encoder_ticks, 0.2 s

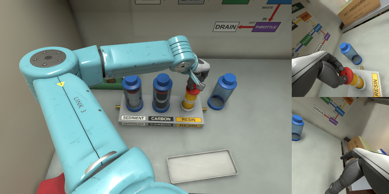R joints 95 37 -90 123 53 -88 87, 460 -105 258, 0 0 -100, 100 0 0, 96, tips 15 -12 123, 21 106 124, 4 106 125. L joints 82 74 -89 112 63 -47 32, 490 328 185, 0 0 -100, -96 27 0, 16, tips 16 -32 123, 21 -62 124, 4 -65 124. Torso joints 354. Base. Camera 71 256 671, 48 32 -82, 53 -85 -2
3127,2464,1029,3453,2650,1042,3041,96,15,-12,123,21,106,124,4,106,125,2981,2887,1038,3325,2768,1509,2409,16,16,-32,123,21,-62,124,4,-65,124,354,0,0,2048

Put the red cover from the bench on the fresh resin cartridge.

3127,2463,1029,3451,2650,1042,3041,96,15,-12,123,21,106,124,4,106,125,2969,2883,1034,3318,2757,1521,2414,27,15,-26,124,21,-67,125,4,-68,125,354,0,0,2048
